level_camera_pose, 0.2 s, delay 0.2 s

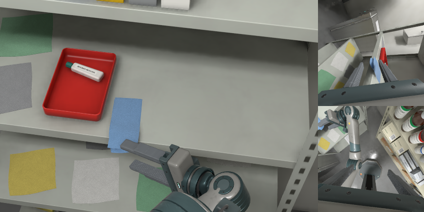R 20 726 201, 0 100 0, 59 0 -80, 128. L -50 996 627, -76 34 55, -28 -94 20, 57. Camera 997, 1 79 61, 100 -1 0
R505682300500600500559500420128 L487749407424534555472406520057

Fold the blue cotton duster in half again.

L488748412424534555472406520032
